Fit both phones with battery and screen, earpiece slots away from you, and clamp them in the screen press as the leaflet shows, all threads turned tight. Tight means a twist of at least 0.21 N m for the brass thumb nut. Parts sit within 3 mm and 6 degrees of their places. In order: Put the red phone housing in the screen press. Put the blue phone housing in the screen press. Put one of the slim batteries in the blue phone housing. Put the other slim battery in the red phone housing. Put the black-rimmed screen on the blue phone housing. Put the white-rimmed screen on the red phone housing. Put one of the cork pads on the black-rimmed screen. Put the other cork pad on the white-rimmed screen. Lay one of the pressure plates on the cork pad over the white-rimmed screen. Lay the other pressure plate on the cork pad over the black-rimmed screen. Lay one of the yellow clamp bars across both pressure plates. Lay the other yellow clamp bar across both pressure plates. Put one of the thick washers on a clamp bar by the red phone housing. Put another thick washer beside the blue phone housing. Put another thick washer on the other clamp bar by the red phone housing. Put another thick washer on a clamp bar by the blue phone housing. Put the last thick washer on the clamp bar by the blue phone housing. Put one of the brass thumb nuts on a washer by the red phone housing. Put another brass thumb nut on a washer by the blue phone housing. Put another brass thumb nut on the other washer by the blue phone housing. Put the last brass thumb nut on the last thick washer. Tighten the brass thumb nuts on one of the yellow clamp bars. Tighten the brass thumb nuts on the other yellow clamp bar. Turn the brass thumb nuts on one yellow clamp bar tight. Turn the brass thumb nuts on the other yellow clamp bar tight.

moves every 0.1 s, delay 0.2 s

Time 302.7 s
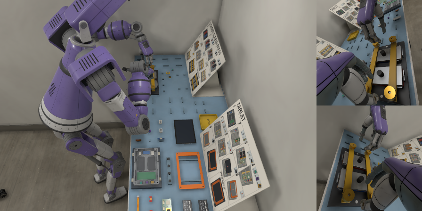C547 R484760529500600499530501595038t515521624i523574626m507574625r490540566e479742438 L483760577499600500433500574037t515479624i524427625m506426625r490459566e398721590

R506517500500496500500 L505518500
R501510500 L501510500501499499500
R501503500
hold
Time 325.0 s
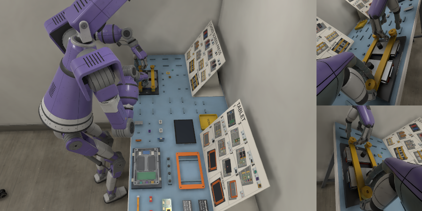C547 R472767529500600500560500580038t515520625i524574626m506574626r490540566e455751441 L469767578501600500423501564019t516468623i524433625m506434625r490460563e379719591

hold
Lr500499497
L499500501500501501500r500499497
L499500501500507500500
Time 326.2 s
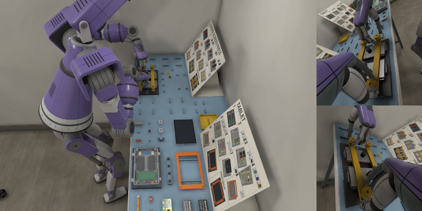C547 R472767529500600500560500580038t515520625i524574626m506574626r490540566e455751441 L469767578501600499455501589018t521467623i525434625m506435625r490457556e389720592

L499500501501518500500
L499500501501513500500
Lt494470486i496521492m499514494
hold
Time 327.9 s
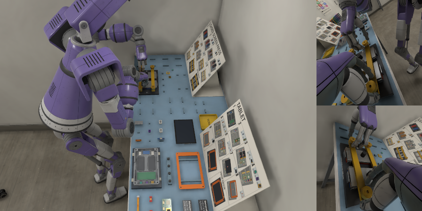C547 R471767529500600500560500580038t515520625i524574626m506574626r490540566e455751441 L470767577500600500477500597039t517480624i524426625m506427625r490459561e396720591

Lr500500502
L500499501
hold
hold
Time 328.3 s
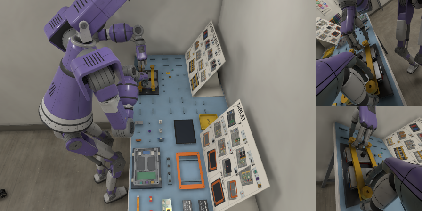C547 R471767529500600500560500580038t515520625i524574626m506574626r490540566e455751441 L470767577500600500477500597039t515480624i524426625m506426625r490460566e396720591

hold
L501500499500482500500t500497500i500502500m500501500
L501501499500464501500t500492499i500504499m500503499r500499498e469498501
L499501500500455501500t500499500i500501500m500501500r500500501
L499500500500455500500t500502500i500499500r500500501
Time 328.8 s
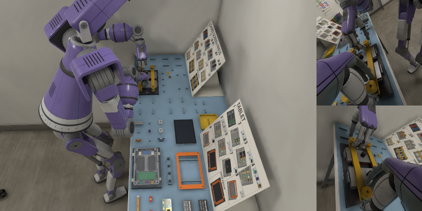C547 R472767529500600500560500580038t515520625i524574626m506574626r490540566e455751441 L470767577500600500463500593037t515479624i524427625m506426625r490460566e390720592

R500501500 L500500499500453499500
L501499500500457499500
L500499500500472499500
L500500500500488499500
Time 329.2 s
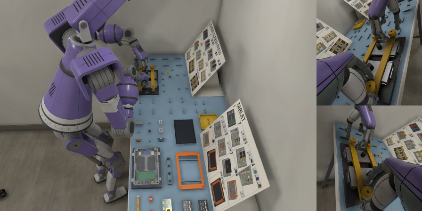C547 R471767529500600500560500580038t515520625i524574626m506574626r490540566e455751441 L470767577499600500415499553036t515479624i524427625m506427625r490460566e377718591

hold
hold
hold
hold
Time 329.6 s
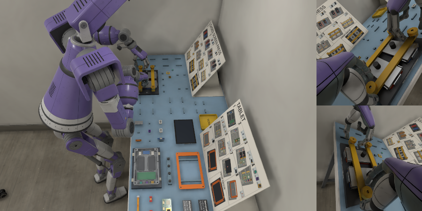C547 R471767529500600500560500580038t515520625i524574626m506574626r490540566e455751441 L470767577500600500407500537037t515479624i524427625m506427625r490460566e375718590

L499501499
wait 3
L497500502t500495500i500505500m500505500
L495499504t500489500i500511500m500511500
Lt500489500i500511500m500512500
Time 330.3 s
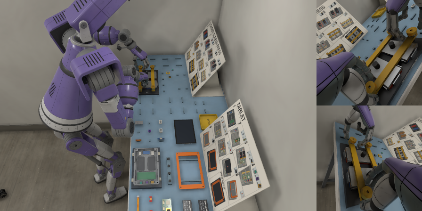C547 R471767529500600500560500580038t515520625i524574626m506574626r490540566e455751441 L470767577500600500407500537037t515479624i524427625m506427625r490460566e374718590

Lt500498500i500503500m500501500
Lt501494498i499504498m500504497r500500499
Lt502479492i498510496m500510494r500500497
Lt504468485i497517494m499517492
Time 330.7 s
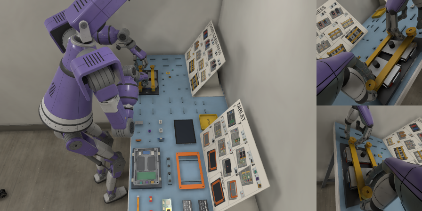C547 R472767529500600500560500580038t515520625i524574626m506574626r490540566e455751441 L469767577500600500407500537023t515471625i524433626m506433626r490460566e374718591

Lt504470486i497517494r500500497
Lt504469486i497520493m499520492r500500497
hold
L500500501500502500500t505470486r500500497
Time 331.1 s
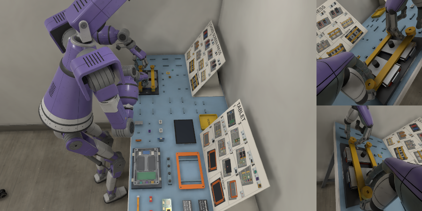C547 R471767529500600500560500580038t515520625i524574626m506574626r490540566e455751441 L468767577500600500407500538019t514467623i524433625m505433625r490460563e373718591

L500500501500508500500t505469486r500499497
L500499501500514500500
L500500502500518500500m501518492r500499498
L500500502500519500500
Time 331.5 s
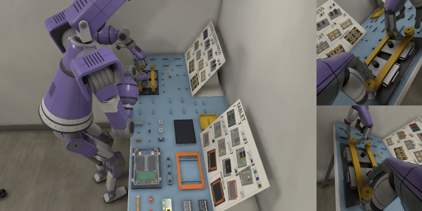C547 R471767529500600500560500580038t515520625i524574626m506574626r490540566e455751441 L469767577500600500410500544018t516468623i524434625m505435625r490459559e375717591

L500500501500520500500t501469485r500499498
L500500501500520501500
L500500501500519501500t498469486m500515493r500499499
L500500501500519500500
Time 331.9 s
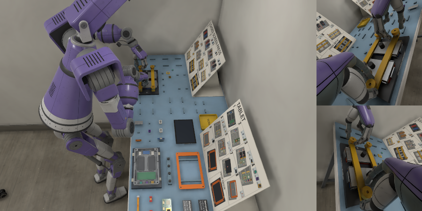C547 R472767529500600500560500580038t515520625i524574626m506574626r490540566e455751441 L469767578500600500425500566018t520468623i524434625m506436625r490458557e380718592

L499499500500520500500t494470486i497521493
L499499500500520501500
L499500500501521501500t490470486i497522492m500513494
L500500500500520500500
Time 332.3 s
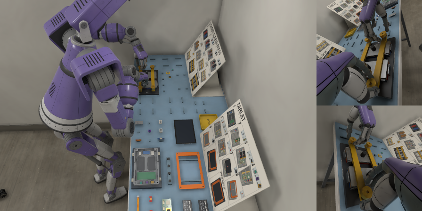C547 R472767529500600500560500580038t515520625i524574626m506574626r490540566e455751441 L470767578500600500444500583017t524467623i524433626m505438624r490457556e387718592

L499499501500513500500
Lt488471486
hold
Lt487471486
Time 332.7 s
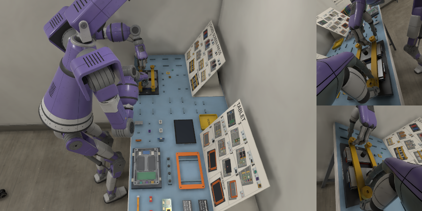C547 R472767529500600500560500580038t515520625i524574626m506574626r490540566e455751441 L470767578500600500462500592016t524466623i523432626m505438624r490457556e392719592

L499500500t494477491i499517495m500509496
L500500498t496492498i500506499m500503499
L500500495t500501500i500499500m500499500
L500500495t500501500
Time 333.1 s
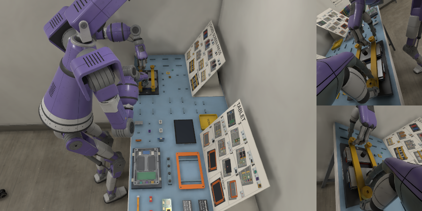C547 R472767529500600500560500580038t515520625i524574626m506574626r490540566e455751441 L470767578500600500462500592017t524467623i523432626m504438624r490457556e392719592

L500500496t499501499i500497500m501497500
Lt499500499i500497500m500497500
Lt498504500i500494500m500494500r500501502
Lt494508501i500494500m501492501r500501505
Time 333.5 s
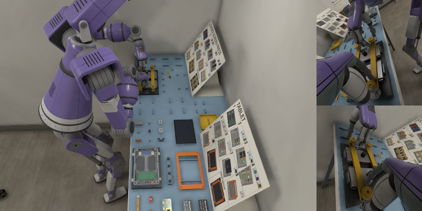C547 R471767529500600500560500580038t515520625i524574626m506574626r490540566e455751441 L470767577500600500463500593024t524472624i523430626m505436625r490457556e392719592

Lt491509501i500497500r500502506
Li501501499m501496500r500502506
Lt497502500i501502500r500501505
hold
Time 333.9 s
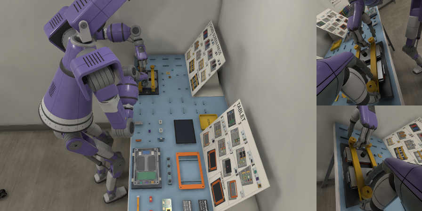C547 R471767529500600500560500580038t515520625i524574626m506574626r490540566e455751441 L470767577500600500463500593039t517480624i523425626m506428625r490459561e392719592

Lt500499500
Lr500500501
L501499501
hold
hold
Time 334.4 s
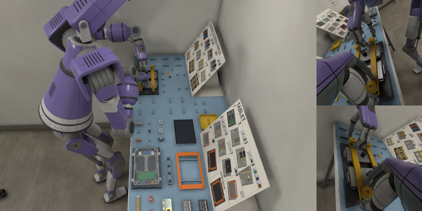C547 R471767529500600500560500580038t515520625i524574626m506574626r490540566e455751441 L470767577500600500463500593039t515480624i524426626m506427625r490460566e392719592

hold
R496486500t500497500i500503500m500503500 L499483500t500503500i500497500m500497500
R491472500 L497467502
R484463500 L487460510
R478464499 L476466516
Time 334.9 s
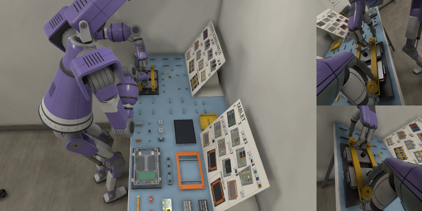C547 R471763529500600500560500580041t515519625i524575626m506575626r490540566e455751444 L470762577500600500463500593042t515482624i524425626m506425625r490460566e392717594

R479471499e498500523 L475475517
R484480499 L480484513
R493489500 L489493507
hold
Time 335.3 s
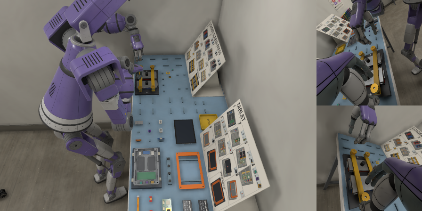C547 R463750528500600501560499580044t515517625i524576626m506577626r490540566e454751453 L462750583500600500463500593044t515483624i524424626m506424625r490460566e384710597

hold
hold
hold
hold
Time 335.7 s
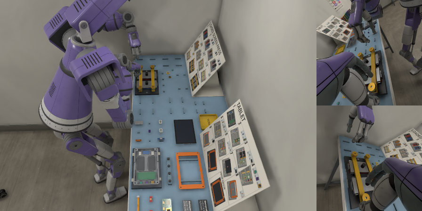C547 R462748528500600500560500580044t515517625i524576626m506577626r490540566e454751454 L460748584500600500463500593044t515483624i524424626m506424625r490460566e383709597

hold
hold
hold
hold
